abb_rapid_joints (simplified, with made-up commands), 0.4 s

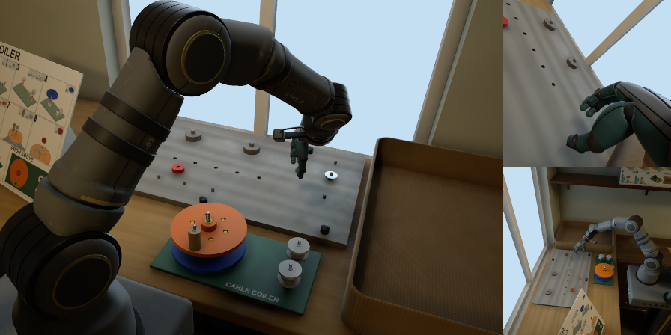R joints 25 34 -4 91 49 42 -84, 546 -156 114, -2 2 -100, 93 38 -1, 38, tips 12 14 105, 20 65 106, 6 65 106. Torso joints 573. Base. Camera -192 -300 613, 78 26 -56, 34 -94 4
MoveAbsJ [24.8,34.3,-4.4,90.5,49.3,42.2,-83.6], v10, fine, tool0;
g_MoveTo 38.3;
Set_thumb [12.1,14.0,104.8];
Set_index [20.2,65.0,105.8];
Set_middle [5.6,64.8,105.5];
Set_torso [573.5];
Set_base [0.0,0.0,0.0];

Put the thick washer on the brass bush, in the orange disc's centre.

MoveAbsJ [16.1,52.6,-13.7,66.9,46.3,34.3,-54.8], v300, fine, tool0;
g_MoveTo 38.0;
Set_thumb [12.2,13.7,104.8];
